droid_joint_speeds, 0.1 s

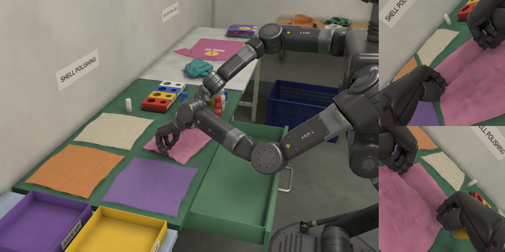R joints 91 13 -116 68 -120 43 -112, 637 -45 804, 1 0 -100, 99 15 1, 0, tips 17 41 123, 22 55 126, 2 55 125, -13 47 122, -27 50 109. L joints 49 12 -29 69 24 -68 8, 649 131 805, 1 0 -100, -97 26 -1, 0, tips 15 -51 120, 24 -56 125, 3 -55 125, -13 -50 122, -28 -52 109. Torso joints 269. Base. Camera 227 1194 1553, 27 -82 -50, -95 -30 -1

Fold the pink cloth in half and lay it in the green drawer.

[0.09, 0.05, 0.03, 0.09, 0.06, 0.06, -0.04, 1.00, 0.000, 0.000, 0.000, 0.000, 0.000, 0.000, 0.000, 0.000, 0.000, 0.000, 0.000, 0.000, 0.000, 0.000, 0.000, 0.06, 0.01, 0.02, 0.07, 0.02, -0.12, 0.01, 1.00, 0.000, 0.000, 0.000, 0.000, 0.000, 0.000, 0.000, 0.000, 0.000, 0.000, 0.000, 0.000, 0.000, 0.000, 0.000, 0.000, 0.000, 0.000, 0.00]
